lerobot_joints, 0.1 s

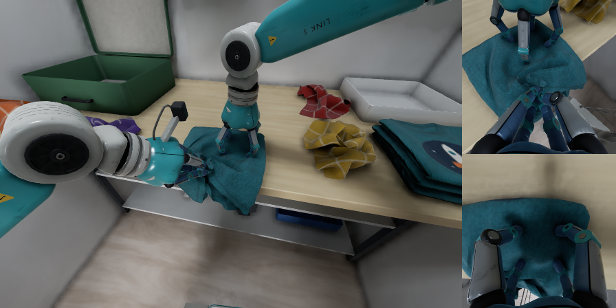R joints 83 8 -98 58 -91 60 28, 497 18 826, 10 4 -99, -76 -65 -10, 72, tips 0 -43 123, 42 0 123, 0 43 123, -43 0 123. L joints 2 18 -31 121 -158 66 -51, 389 92 840, 51 -50 -69, -15 -85 51, 0, tips 0 0 122, 5 0 127, 0 -8 128, -7 0 128. Torso joints 493. Base. Head 5 42. Camera 160 7 1093, 74 7 -67, 9 -100 0
{"right_j1.pos": 82.7, "right_j2.pos": 8.4, "right_j3.pos": -97.7, "right_j4.pos": 58.4, "right_j5.pos": -91.2, "right_j6.pos": 60.3, "right_j7.pos": 27.8, "right_grip.pos": 57, "right_thumb_x.pos": 0.0, "right_thumb_y.pos": -42.6, "right_thumb_z.pos": 122.7, "right_index_x.pos": 42.1, "right_index_y.pos": 0.0, "right_index_z.pos": 122.7, "right_middle_x.pos": 0.0, "right_middle_y.pos": 42.9, "right_middle_z.pos": 122.7, "right_ring_x.pos": -42.9, "right_ring_y.pos": 0.0, "right_ring_z.pos": 123.4, "left_j1.pos": 2.1, "left_j2.pos": 18.4, "left_j3.pos": -30.5, "left_j4.pos": 120.8, "left_j5.pos": -157.9, "left_j6.pos": 65.5, "left_j7.pos": -51.0, "left_grip.pos": 0, "left_thumb_x.pos": 0.0, "left_thumb_y.pos": 0.5, "left_thumb_z.pos": 122.2, "left_index_x.pos": 5.5, "left_index_y.pos": 0.0, "left_index_z.pos": 127.1, "left_middle_x.pos": 0.0, "left_middle_y.pos": -7.9, "left_middle_z.pos": 128.4, "left_ring_x.pos": -6.6, "left_ring_y.pos": 0.0, "left_ring_z.pos": 127.9, "t1.pos": 492.6, "forward.pos": 0.0, "left.pos": 0.0, "turn_left.pos": 0.0, "pan.pos": 5.1, "tilt.pos": 41.9}

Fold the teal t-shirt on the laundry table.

{"right_j1.pos": 82.7, "right_j2.pos": 8.4, "right_j3.pos": -97.7, "right_j4.pos": 58.4, "right_j5.pos": -91.2, "right_j6.pos": 60.2, "right_j7.pos": 27.8, "right_grip.pos": 57, "right_thumb_x.pos": 0.0, "right_thumb_y.pos": -42.8, "right_thumb_z.pos": 122.7, "right_index_x.pos": 42.4, "right_index_y.pos": 0.0, "right_index_z.pos": 122.8, "right_middle_x.pos": 0.0, "right_middle_y.pos": 42.9, "right_middle_z.pos": 123.6, "right_ring_x.pos": -42.7, "right_ring_y.pos": 0.0, "right_ring_z.pos": 122.7, "left_j1.pos": 2.1, "left_j2.pos": 18.3, "left_j3.pos": -30.6, "left_j4.pos": 120.5, "left_j5.pos": -158.0, "left_j6.pos": 65.3, "left_j7.pos": -51.0, "left_grip.pos": 0, "left_thumb_x.pos": 0.0, "left_thumb_y.pos": -24.9, "left_thumb_z.pos": 100.4, "left_index_x.pos": -39.1, "left_index_y.pos": 0.0, "left_index_z.pos": 83.3, "left_middle_x.pos": 0.0, "left_middle_y.pos": 42.2, "left_middle_z.pos": 82.6, "left_ring_x.pos": 43.6, "left_ring_y.pos": 0.0, "left_ring_z.pos": 82.2, "t1.pos": 492.6, "forward.pos": -0.1, "left.pos": 0.0, "turn_left.pos": 0.0, "pan.pos": 5.0, "tilt.pos": 41.8}
